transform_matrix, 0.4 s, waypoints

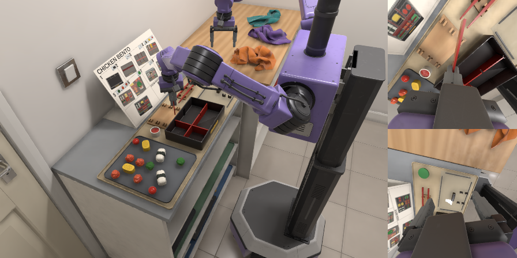R 464 -259 217, 0 0 -100, -93 -37 0, 94. L 546 112 112, 2 -2 -100, -84 -54 0, 3. Base. Camera 34 916 850, 34 -64 -69, -90 -43 -4
right matrix: 0.368 -0.930 0.003 0.464 -0.930 -0.368 0.005 -0.259 -0.003 -0.004 -1.000 0.217; gripper: 0.094
left matrix: 0.540 -0.841 0.018 0.546 -0.841 -0.541 -0.025 0.112 0.031 -0.002 -1.000 0.112; gripper: 0.003
base: 0.000 0.000 0.000

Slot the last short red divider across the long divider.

right matrix: 0.368 -0.930 0.003 0.464 -0.930 -0.368 0.005 -0.260 -0.003 -0.005 -1.000 0.217
left matrix: 0.900 -0.434 0.049 0.475 -0.433 -0.901 -0.027 0.088 0.055 0.003 -0.998 0.109; gripper: 0.000
